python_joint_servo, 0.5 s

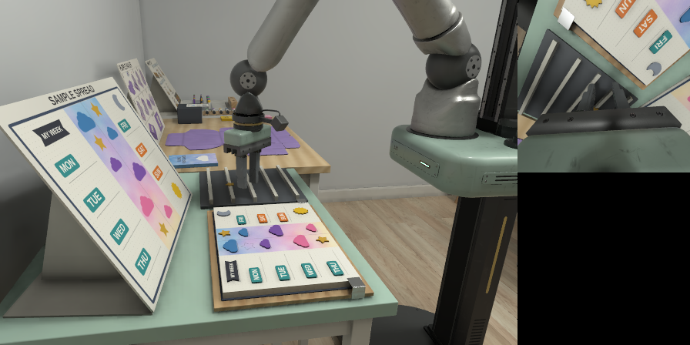R joints -19 42 -14 108 17 32 37, 530 65 61, 0 -1 -100, 69 73 0, 31. Torso joints 539. Base. Camera 602 855 356, -11 -94 -33, -99 12 1
arm.servo_j([-0.335, 0.725, -0.253, 1.892, 0.305, 0.559, 0.642])
arm.gripper.move(0.031)
torso.move(0.539)
base.move(0.000, 0.000, 0.000)

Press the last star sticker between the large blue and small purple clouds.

arm.servo_j([-0.096, 0.789, -0.147, 1.774, 0.184, 0.588, 0.123])
